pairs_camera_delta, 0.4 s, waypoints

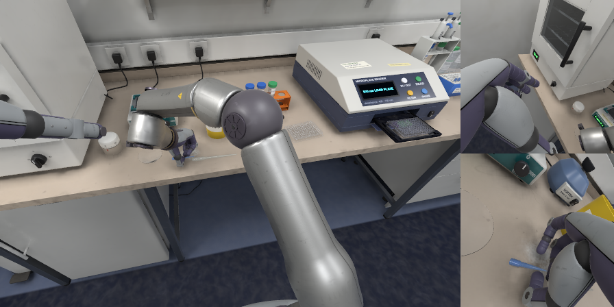R -148 14 751, 18 69 70, 20 -73 66, 9, tips 17 29 113, 25 73 114, 5 36 98, -11 31 88. L -210 -17 235, 1 -5 100, 99 -10 -2, 106, tips 17 12 136, 28 -115 137, 6 -116 138, -18 -116 134. Camera 546, 0 -70 -72

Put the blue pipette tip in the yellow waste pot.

R: position x=-1 y=+6 z=+2 rotation rx=+0.2 ry=-0.4 rz=+0.6 grip=-1 thumb thumb_x=+0 thumb_y=+0 thumb_z=+0 index index_x=+0 index_y=+0 index_z=+0 middle middle_x=+0 middle_y=+0 middle_z=+0 ring ring_x=+0 ring_y=+0 ring_z=+0 | L: position x=+0 y=+0 z=+0
